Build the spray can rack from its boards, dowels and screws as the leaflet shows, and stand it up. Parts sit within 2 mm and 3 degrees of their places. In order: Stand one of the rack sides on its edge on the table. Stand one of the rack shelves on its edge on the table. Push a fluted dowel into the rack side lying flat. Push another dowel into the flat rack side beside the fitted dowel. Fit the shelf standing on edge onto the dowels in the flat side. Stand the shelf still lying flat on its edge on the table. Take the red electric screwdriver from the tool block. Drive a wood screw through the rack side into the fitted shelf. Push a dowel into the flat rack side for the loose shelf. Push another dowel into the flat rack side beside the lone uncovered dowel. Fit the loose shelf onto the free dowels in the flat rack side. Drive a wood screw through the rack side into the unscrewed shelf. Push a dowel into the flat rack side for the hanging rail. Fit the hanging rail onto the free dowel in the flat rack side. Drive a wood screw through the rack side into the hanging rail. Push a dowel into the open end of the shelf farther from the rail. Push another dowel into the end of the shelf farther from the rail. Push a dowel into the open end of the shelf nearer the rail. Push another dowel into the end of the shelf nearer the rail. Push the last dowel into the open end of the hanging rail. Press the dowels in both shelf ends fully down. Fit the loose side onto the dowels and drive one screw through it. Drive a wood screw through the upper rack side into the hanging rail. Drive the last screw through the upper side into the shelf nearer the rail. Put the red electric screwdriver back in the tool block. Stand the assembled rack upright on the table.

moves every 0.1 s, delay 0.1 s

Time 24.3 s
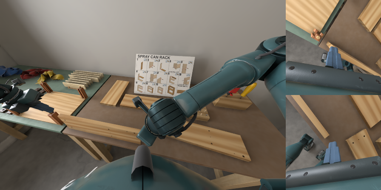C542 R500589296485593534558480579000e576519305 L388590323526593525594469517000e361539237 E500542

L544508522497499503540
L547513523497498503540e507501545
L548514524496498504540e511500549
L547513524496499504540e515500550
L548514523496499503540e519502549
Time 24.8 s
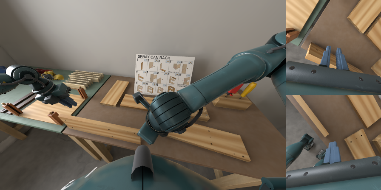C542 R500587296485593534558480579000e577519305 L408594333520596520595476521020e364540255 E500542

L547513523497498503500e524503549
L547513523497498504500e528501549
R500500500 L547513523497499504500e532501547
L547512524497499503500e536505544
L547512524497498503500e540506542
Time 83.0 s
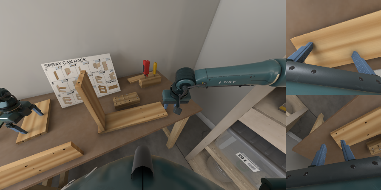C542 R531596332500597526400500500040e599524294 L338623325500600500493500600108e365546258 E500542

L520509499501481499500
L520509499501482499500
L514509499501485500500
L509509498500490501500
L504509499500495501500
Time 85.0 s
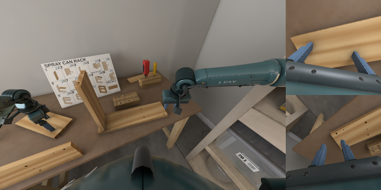C542 R531596332500597526400500500040e599524294 L362623323501600500425500566108e363545252 E500542

hold
L505509500500495500500
L508509500500492500500
L513509500500488500500
L514509499500484500500
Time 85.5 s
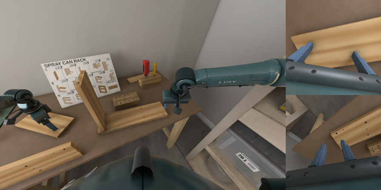C542 R531596332500597526400500500040e599524294 L365623324501600500420500560108e363545252 E500542

L515509499500482500500
L516509500500481500500
L516509500500481500500e501499505
L514509500500482500500
L510509500500485500500
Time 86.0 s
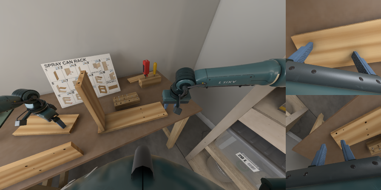C542 R531597332500597526400500500040e599524294 L373624324501600500405501531108e364545253 E500542

L507509500500489500500
hold
L502509499500497500500
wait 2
L501503499
L500496500500499500500
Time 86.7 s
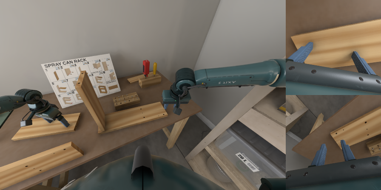C542 R531597332500597526400500500040e600524294 L374624324501600500403501523108e364545253 E500542

L500487500
L500478500501500500500
L500479500
L500485500
L500492501
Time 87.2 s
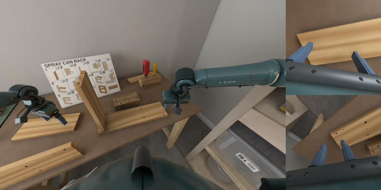C542 R531596332500597526400500500040e600524294 L375617324501600501403500523108e363543251 E500542

hold
hold
hold
hold
B499503499
B497507498
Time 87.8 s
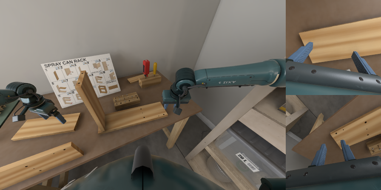C542 R531597332500597526400500500040e600524294 L375615324501600501403500523108e363543251 E500542

B495511497
L499501499 B494515495
B492518494
B491521493
B490524492
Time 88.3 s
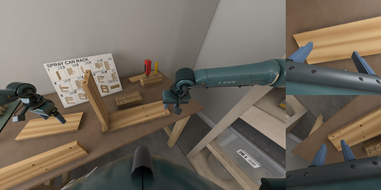C542 R531597332500597526400500500040e601524294 L375615324501600501403500523108e364543251 E500542

B489528491
B488530491
B486533490
B485535489
B485537488
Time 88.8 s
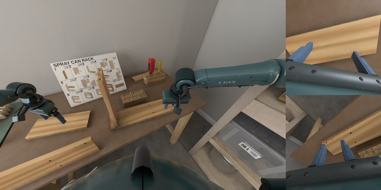C542 R531597332500597526400500500040e601524295 L375615324501600501403500523108e365543251 E500542

B485538487
B484539487
B483540487
B483541487
B483541487
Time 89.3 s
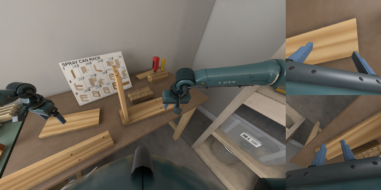C542 R531597332500597526400500500040e601524295 L375615324501600501403500523108e365543251 E500542

B484541487
B484540487
B484539487
B484538488
B485537488
